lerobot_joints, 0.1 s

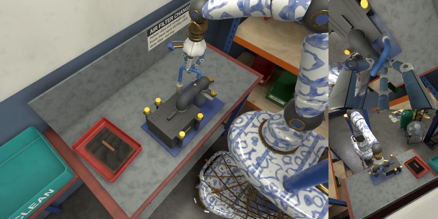R joints -1 17 7 99 -2 64 77, 493 53 1100, -1 1 -100, 37 -93 -1, 6, tips 0 -21 145, 6 4 144, -3 4 145. Torso joints 588. Base. Camera 161 575 1725, 36 -39 -85, -73 -69 1
{"j1.pos": -1.1, "j2.pos": 16.8, "j3.pos": 6.8, "j4.pos": 99.4, "j5.pos": -1.7, "j6.pos": 64.5, "j7.pos": 76.9, "grip.pos": 4, "thumb_x.pos": 0.0, "thumb_y.pos": -21.2, "thumb_z.pos": 145.2, "index_x.pos": 6.1, "index_y.pos": 3.9, "index_z.pos": 143.6, "middle_x.pos": -3.2, "middle_y.pos": 4.0, "middle_z.pos": 145.1, "t1.pos": 588.4, "forward.pos": 0.0, "left.pos": 0.0, "turn_left.pos": 0.0}

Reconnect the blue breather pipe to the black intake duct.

{"j1.pos": -2.8, "j2.pos": 16.2, "j3.pos": 5.6, "j4.pos": 100.1, "j5.pos": -1.2, "j6.pos": 64.2, "j7.pos": 86.1, "grip.pos": 27, "thumb_x.pos": 0.0, "thumb_y.pos": 12.7, "thumb_z.pos": 123.7, "index_x.pos": -28.2, "index_y.pos": -16.1, "index_z.pos": 106.3, "middle_x.pos": 31.1, "middle_y.pos": -18.4, "middle_z.pos": 103.7, "t1.pos": 588.4, "forward.pos": 0.1, "left.pos": 0.0, "turn_left.pos": 0.0}
